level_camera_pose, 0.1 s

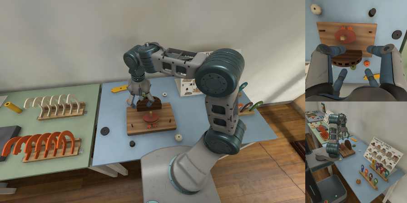R -64 541 405, -1 100 0, -81 -1 58, 87, tips 0 -53 157, 53 0 157, 0 53 157, -53 0 157. Base. Head -7 54. Camera 741, 0 81 59, 100 0 0
R484635351499600500419499558087t500500500i500500500m500500500r500500500 B500500500 E500500

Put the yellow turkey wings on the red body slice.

R474637361499600501417499556087i501500500r499500500
